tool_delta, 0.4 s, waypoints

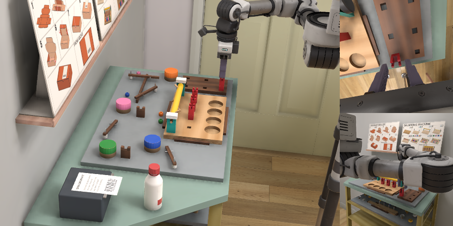R 222 855 1782, 0 100 0, 14 0 99, 38. Base. Camera 953, 2 50 87, 100 -4 0

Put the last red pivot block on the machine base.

R500499549501500501500 B500500500
